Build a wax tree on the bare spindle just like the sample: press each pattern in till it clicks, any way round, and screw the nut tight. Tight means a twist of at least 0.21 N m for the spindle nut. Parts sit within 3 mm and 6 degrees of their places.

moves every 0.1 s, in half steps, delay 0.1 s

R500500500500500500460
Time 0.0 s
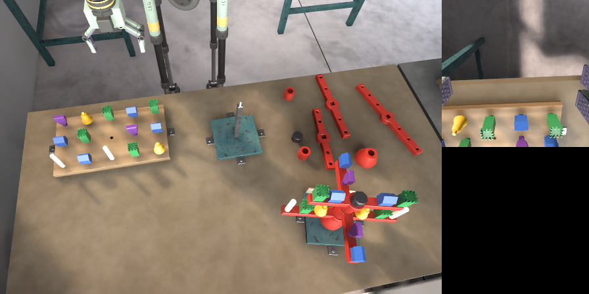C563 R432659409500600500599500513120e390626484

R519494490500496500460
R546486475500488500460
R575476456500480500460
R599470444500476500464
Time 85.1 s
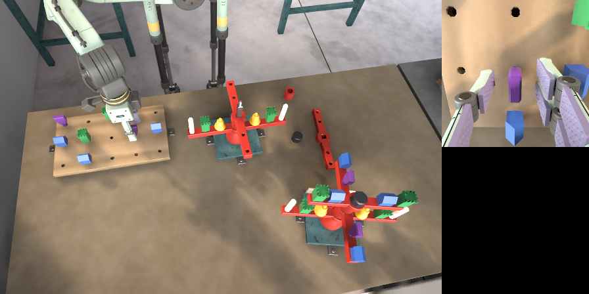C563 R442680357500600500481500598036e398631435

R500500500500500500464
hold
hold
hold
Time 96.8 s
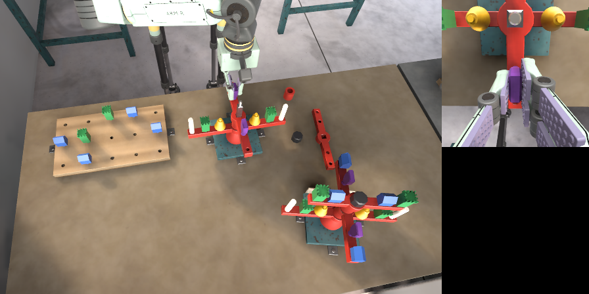C563 R512656373502600493402500482011e429621405

R500504496510500502500
R500496494514500503500
R501496496512500502500
R501498498
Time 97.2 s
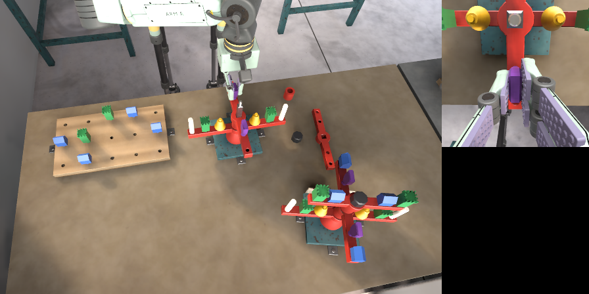C563 R512655372500600499402500482011e432621403

hold
hold
R500500500500500500532
hold
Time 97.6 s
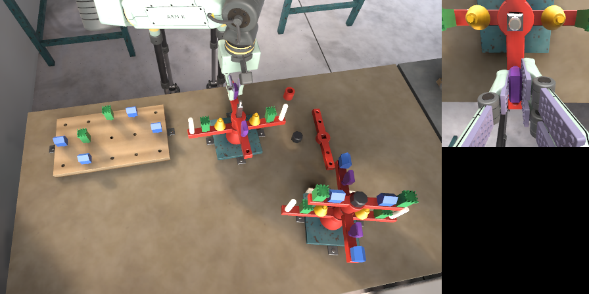C563 R512655372500600500402500482011e432621403

hold
hold
hold
hold
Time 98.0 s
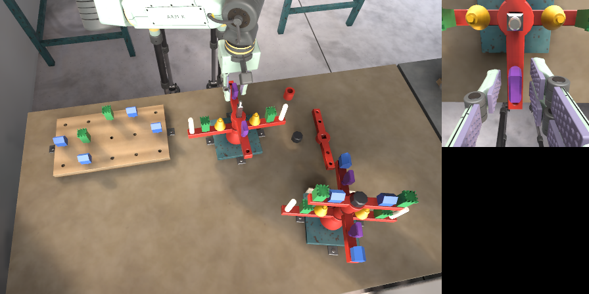C563 R512655372500600500402500482039e432621403

hold
hold
R500484500
R500456500e510476506
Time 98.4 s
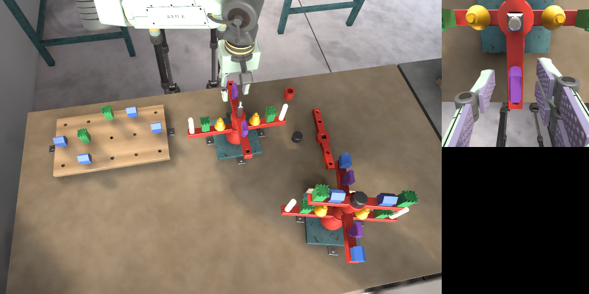C563 R512654372500600500402500482043e432620403

R486432497e508466514
R461422491e494468521
R425438484e470486527
R393472476e444508534
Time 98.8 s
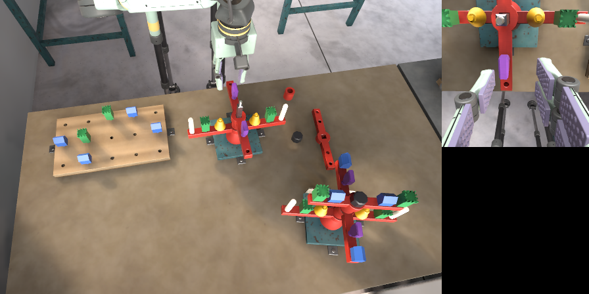C563 R504639370500600500402500482043e430614408

R373504473e429526539
R371524472e427514556
R371542472499500502500e428518558
R381558476e435536548
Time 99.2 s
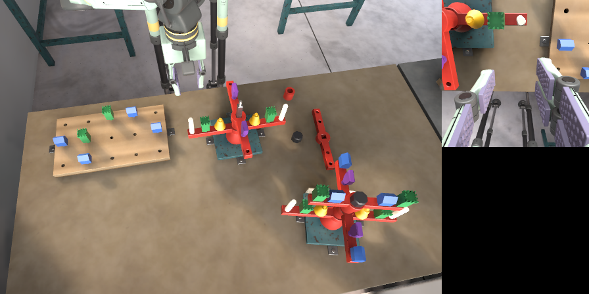C563 R476643364500600500402500482043e414619418

R401580479e443534547
R424602481e453530544
R450610490e464540527
R474614494e469556514
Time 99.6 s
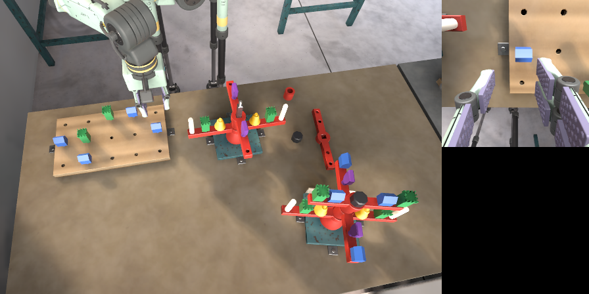C563 R459664360500600500402500482043e404628427

R493600497e479552505
R500580500e486538503
R502548501
R499520502
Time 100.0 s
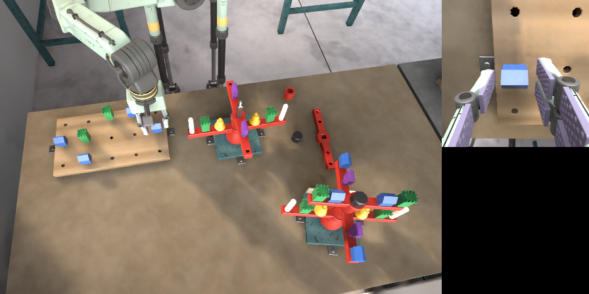C563 R458681360500600500402500482043e401636427

R500504500
hold
hold
R500500500500500500460
R500500500500500500460
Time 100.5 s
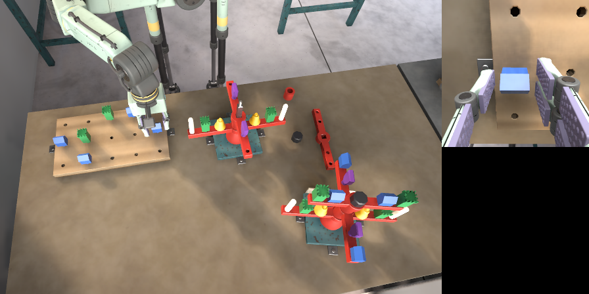C563 R458681360500600500402500482043e400636427

R500500500500500500460
R500500500500500500460
hold
hold
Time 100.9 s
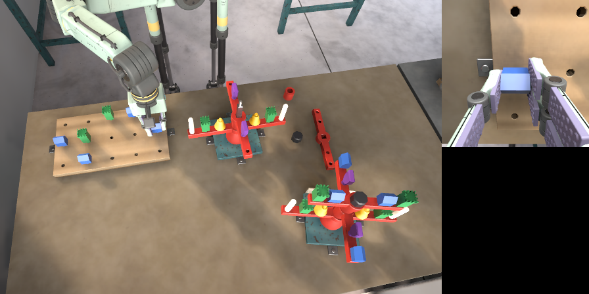C563 R458681360500600500402500482026e400636427

hold
hold
R500488500
R500466500
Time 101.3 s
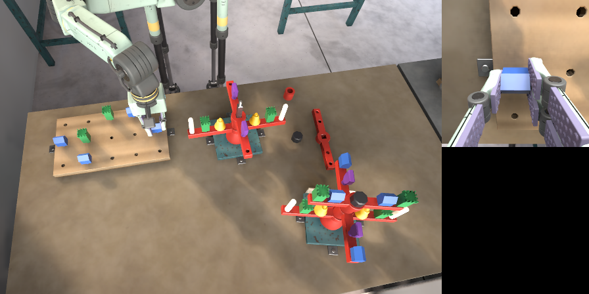C563 R458681360500600500402500482025e400636427

R506436496e516464493
R517410489e527450485
R536398479e542444469
R555406468e558444454
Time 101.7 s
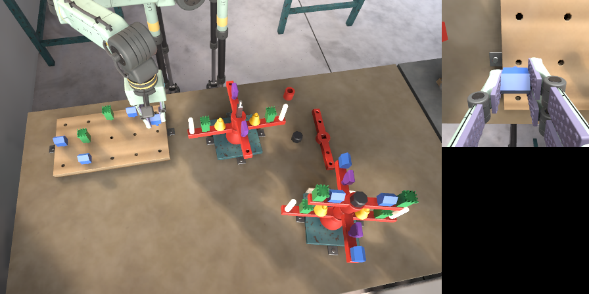C563 R462663358500600500402500482025e406627424

R575422456e572452440
R589442446e583464433
R598458441e592472433
R602468441e600478435
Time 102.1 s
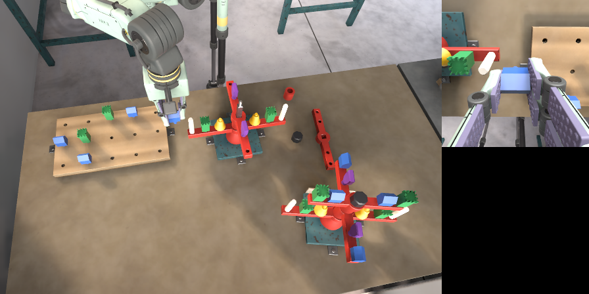C563 R480649347500600501402500482025e424618410

R604476441e604484441
R608480443e609488445
R609490452e608494454
R612506464e601502461
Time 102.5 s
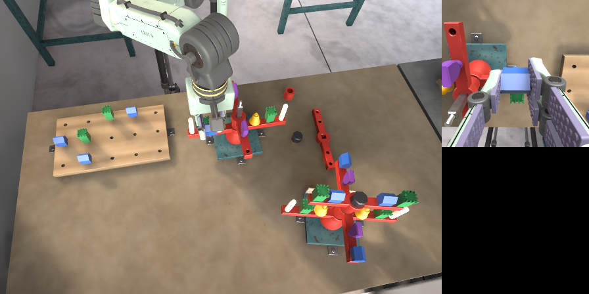C563 R503644336500600501402500482025e447615398

R597524475e580510471
R571536489
R542532497
R520518499
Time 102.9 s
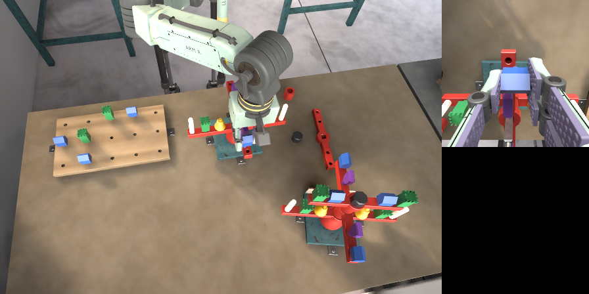C563 R519650333500600500402500482025e460618394

hold
hold
hold
R498514499
R499528497
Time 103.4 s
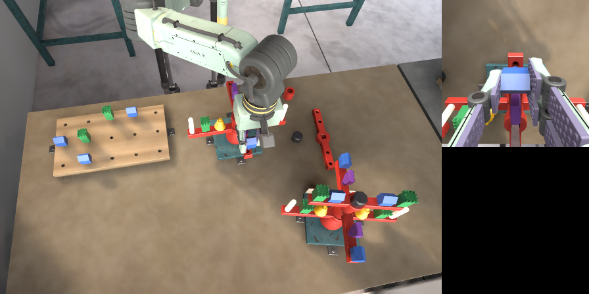C563 R520651332500600500402500482025e459619393

R499534497502500501500
R501532498506500502500
R501530496512500502500
R501530496516500504500
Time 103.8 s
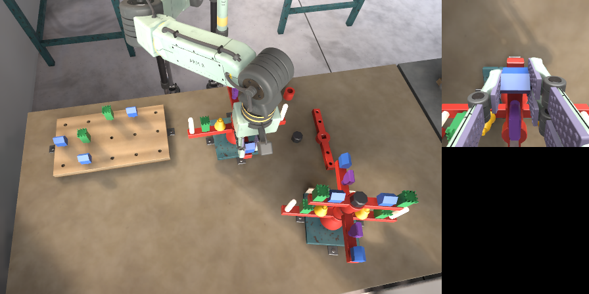C563 R520657332499600503402500482025e460623391

R501526498512500502500e522508493
R500520500504498501500e503502499
R499500504489500500500
R498484506480500497500
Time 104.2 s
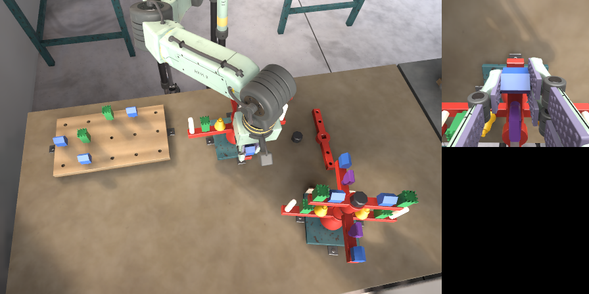C563 R520658332498600508402500481025e462622391

R498486506484500496500
R499494502
hold
hold
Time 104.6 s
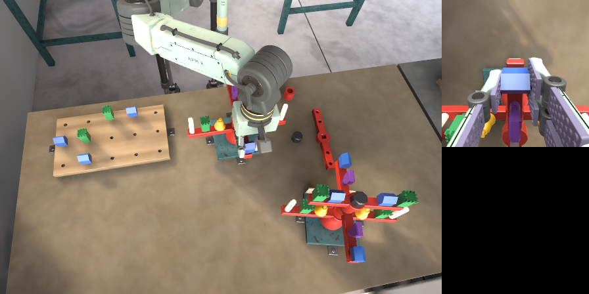C563 R520656332500600499402500482025e457621393

hold
R500500500500500500518
hold
hold
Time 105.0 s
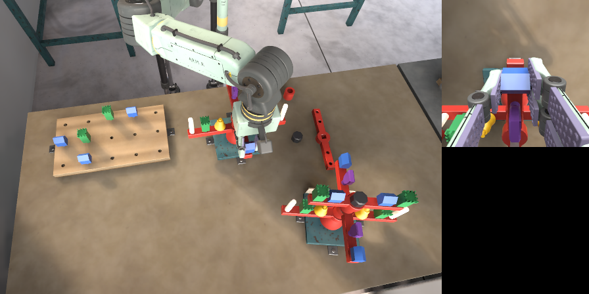C563 R520656332500600499402500481028e457621393

hold
hold
hold
R500484500
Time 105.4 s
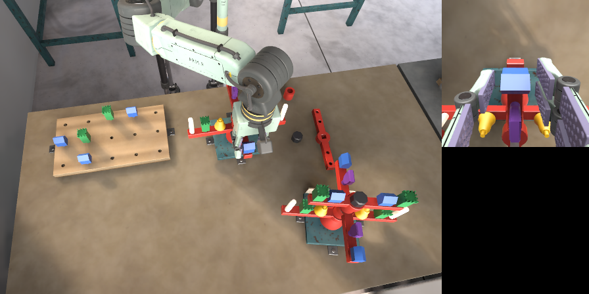C563 R520656332500600499402500481043e457621393

R500460500
R493434502e519468512
R480418503e517458517
R455432506e488466519
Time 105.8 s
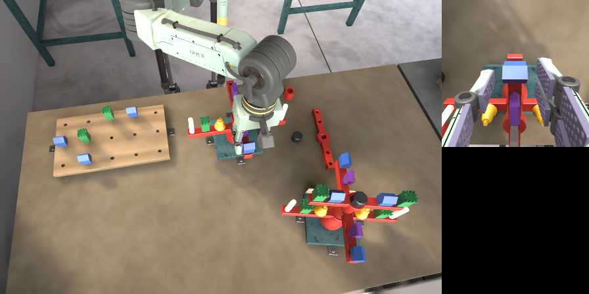C563 R518646332500600499402500481043e461615395

R425468512e445484520
R399500523e406498528
R388514541e384506539
R385518554e380508550
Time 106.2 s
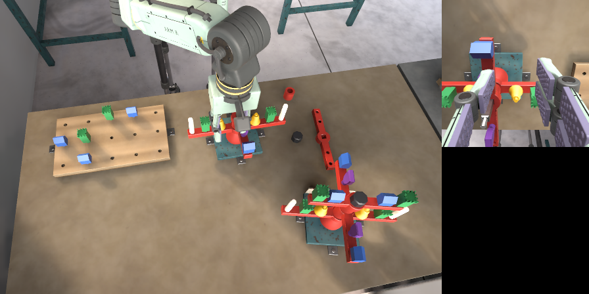C563 R501640336500600499402500481043e443614401

R392518559e389512556
R390520563e394514564
R391520565e403516570
R393520566e410520573
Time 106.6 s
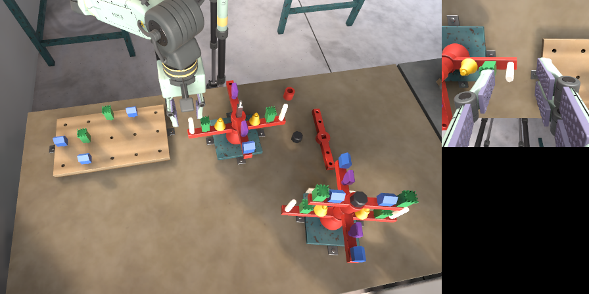C563 R477644349500600498402500482043e419616415

R395522567e417524575
R396532565e423532578
R398544564e428540582
R408562557e438544579
